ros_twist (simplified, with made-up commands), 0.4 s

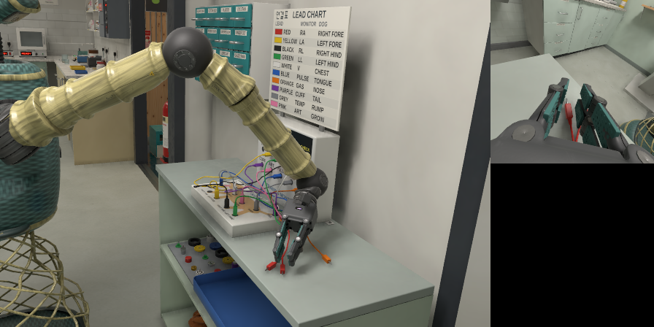R 624 -698 812, -67 -51 -53, -61 80 0, 24. Base. Camera 55 -1498 1328, 47 84 -29, 88 -47 4

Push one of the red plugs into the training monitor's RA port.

twist: {linear: {x: -0.017, y: -0.019, z: -0.002}, angular: {x: 0.10, y: -0.13, z: 0.10}}
gripper: {position: 0.024}
cmd_vel: {linear: {x: 0.000, y: 0.000}, angular: {z: 0.000}}
